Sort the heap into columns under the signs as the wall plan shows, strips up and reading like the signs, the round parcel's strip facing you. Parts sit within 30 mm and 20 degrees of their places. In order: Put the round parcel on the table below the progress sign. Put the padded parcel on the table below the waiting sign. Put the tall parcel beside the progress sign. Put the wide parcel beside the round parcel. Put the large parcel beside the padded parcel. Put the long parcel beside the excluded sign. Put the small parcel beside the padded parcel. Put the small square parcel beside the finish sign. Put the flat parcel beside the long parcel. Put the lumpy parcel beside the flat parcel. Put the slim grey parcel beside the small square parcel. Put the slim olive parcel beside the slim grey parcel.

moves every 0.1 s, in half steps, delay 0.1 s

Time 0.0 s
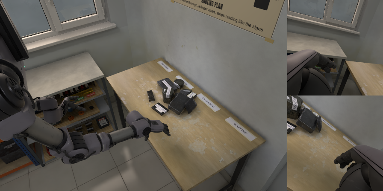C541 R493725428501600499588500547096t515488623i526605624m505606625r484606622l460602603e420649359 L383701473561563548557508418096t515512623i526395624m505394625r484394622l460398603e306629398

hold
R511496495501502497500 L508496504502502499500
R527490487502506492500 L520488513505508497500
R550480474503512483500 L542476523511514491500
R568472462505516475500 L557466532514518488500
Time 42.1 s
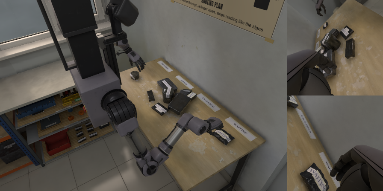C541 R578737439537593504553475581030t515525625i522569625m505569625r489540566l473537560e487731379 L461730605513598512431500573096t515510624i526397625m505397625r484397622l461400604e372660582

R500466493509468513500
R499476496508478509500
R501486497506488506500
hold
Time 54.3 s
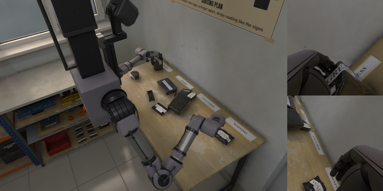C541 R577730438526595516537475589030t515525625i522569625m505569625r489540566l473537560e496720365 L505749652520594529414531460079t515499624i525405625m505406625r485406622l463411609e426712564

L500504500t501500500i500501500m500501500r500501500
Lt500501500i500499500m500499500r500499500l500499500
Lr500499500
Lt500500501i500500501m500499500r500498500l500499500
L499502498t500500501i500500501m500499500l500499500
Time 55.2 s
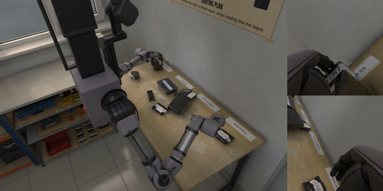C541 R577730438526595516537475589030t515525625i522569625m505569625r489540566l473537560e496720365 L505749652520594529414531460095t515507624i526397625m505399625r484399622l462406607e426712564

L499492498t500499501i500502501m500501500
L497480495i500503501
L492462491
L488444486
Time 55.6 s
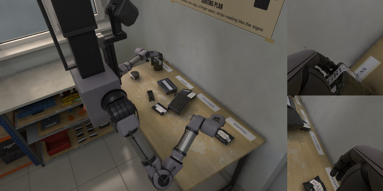C541 R577730438526595516537475589030t515525625i522569625m505569625r489540566l473537560e496720365 L504746651520593529414531460094t515508624i526399626m505399625r484399622l461402605e424712564

L479432476
L469424460
L464428452
L465436454
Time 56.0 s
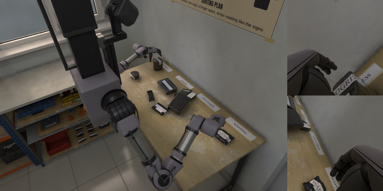C541 R577730438526595516537474589030t515525625i522569625m505569625r489540566l473537560e496720365 L499732645520593530414531460093t515507625i525399626m505399625r484399622l461402605e411713566

L471452464
L482466476
L490480485
hold
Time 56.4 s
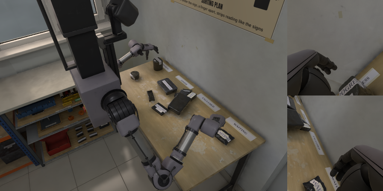C541 R577730438526595516537474589030t515525625i522569625m505569625r489540566l473537560e496720365 L494722638520593530414531460093t515507625i525399626m505399625r484399622l461402605e402711567

hold
hold
Lt500501500i500498499
Lt500508497i501489495m500494498r500498499
Lt500519491i502482490m500483492r499489495l499494497
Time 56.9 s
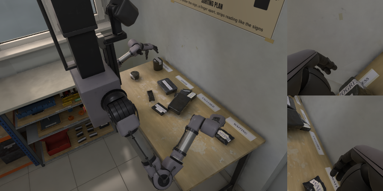C541 R577730438526595516537475589030t515525625i522569625m505569625r489540566l473537560e496720365 L494722637520593529414531460095t515508624i526398625m505399625r484399622l461402605e402711568

Lt500525486i503476485m500474485r498481491l497486491
Lt500522486i502480485m500476484r497474484l495480484
Lt500513490i502486488r498482488l496481483
Lm500493494
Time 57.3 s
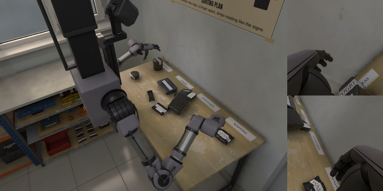C541 R577730438526595516537475589030t515525625i522569625m505569625r489540566l473537560e496720365 L494722637520593529414531460096t515535610i528372609m505371609r482375609l457385594e402711568

Lr499494495
Ll499496495
L503502493498500501500t500498502i499504504m500504504r501505504l501505505
L507506481497500502500t500494504i499508507m500508507r501510509l501505506
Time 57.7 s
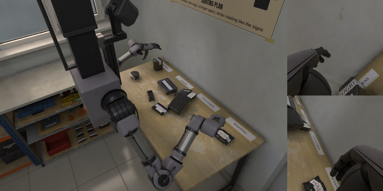C541 R577730438526595516537475589030t515525625i522569625m505569625r489540566l473537560e496720365 L494722637520594529414531460096t515538607i529368604m505367606r481367603l455377584e402711567

L517510460495502503500t500492508i499510509m500511509r501512510l502507508
L529518438493502504500t500492508i499506505m500503502r500504503l500502502
L539522417490502507500t500494504i500504503m500503502r500503502l501503503
L543526402488502508500t500500499m500501501r500502501
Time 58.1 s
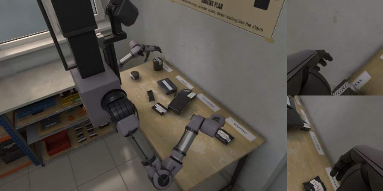C541 R577730438526595516537475589030t515525625i522569625m505569625r489540566l473537560e496720365 L498725627518595525413527459096t515528616i528377613m505376613r482378612l457384593e408717561

L545528398487504509500t500498500i500504503m500505504l500501501
L547532393485504510500t500496503i500502501m500501500
L548530394487504509500t500489506i500506502m500502500
L549530393487504509500t500501500i500501501m500502502
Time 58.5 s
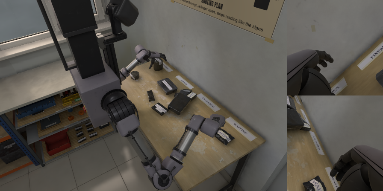C541 R577730438526595516537475589030t515525625i522569625m505569625r489540566l473537560e496720365 L508731605512598516410518459096t515525617i527381615m505379615r483380613l458386594e423727546

L548530394486504507500t499500500i500501501m500501501
L547530393486504507500t500493503i500504502m500503501
L541536406488502508500t500502499i500499500m500499500
L533548430490502507500t500496502i500502501m500502501
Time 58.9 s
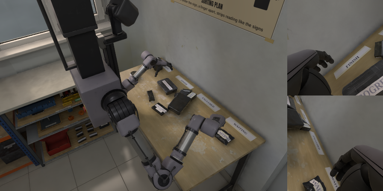C541 R577730438527595516537475589030t515525625i522569625m505569625r489540566l473537560e496720365 L517738583508600506409509460096t515519620i527385617m505381616r483381613l458386594e437731526

L522554457493502504500t500489503i500505502m500504501
R498500501 L508546483t500505498i500499500m500499500
L501530497t500506496i500498500m500500502r500503502l501502502
L501514502t500511495i501495498m500498500r500500501l500501500
